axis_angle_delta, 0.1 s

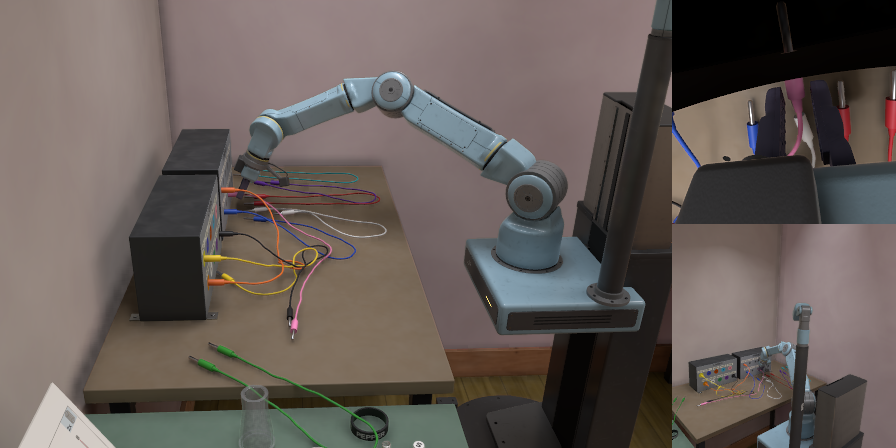R 756 -256 58, 42 0 -91, 0 -100 0, 20. Base. Camera 621 1401 748, -6 -90 -43, -100 7 1

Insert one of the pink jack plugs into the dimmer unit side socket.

position: -1.3 -0.2 -0.1; rotation: 0.51 0.36 0.78 0.1; gripper: 0.0
base: 0.0 0.0 0.0
